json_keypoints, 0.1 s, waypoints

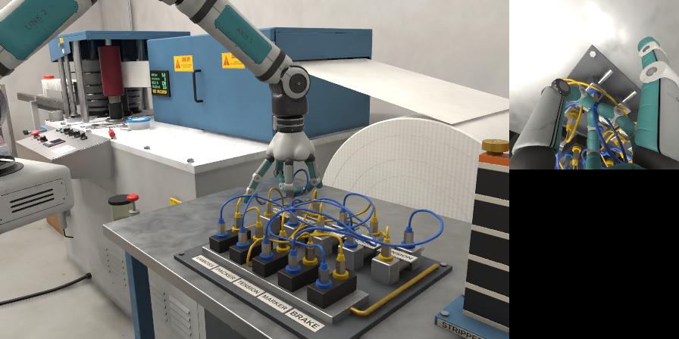R 544 -342 879, 1 -1 -100, -53 -85 0, 8, tips 0 -13 131, 95 -31 142, 8 9 130, -8 8 130, -96 -31 142. Base. Camera -288 -756 1189, 82 50 -26, 51 -86 -3
{"arm": {"points": [542.9, -341.2, 998.5, 551.1, -330.1, 878.5, 536.2, -353.9, 878.6], "thumb": [0.0, -12.7, 131.2], "index": [95.4, -31.0, 141.7], "middle": [8.1, 8.7, 129.6], "ring": [-7.9, 8.3, 129.6], "little": [-95.8, -30.9, 141.7]}, "base": [0.0, 0.0, 0.000]}

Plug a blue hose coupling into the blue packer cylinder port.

{"arm": {"points": [541.9, -338.0, 982.3, 546.7, -330.9, 862.2, 536.1, -347.9, 862.4], "thumb": [0.0, -0.7, 122.2], "index": [94.4, -31.0, 142.7], "middle": [0.9, 0.8, 123.8], "ring": [-0.6, 0.5, 123.8], "little": [-94.8, -30.9, 142.7]}, "base": [0.2, -0.7, 0.000]}
